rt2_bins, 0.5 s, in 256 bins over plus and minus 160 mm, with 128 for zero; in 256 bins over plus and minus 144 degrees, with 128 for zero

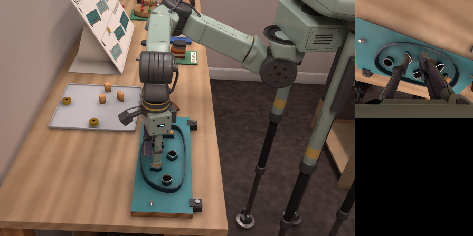R 644 261 53, 0 2 -100, 15 -99 -2, 27. Base. Camera 740 936 687, -17 -78 -60, -98 17 6

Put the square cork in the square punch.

0 146 72 165 131 118 130 196 128 128 128
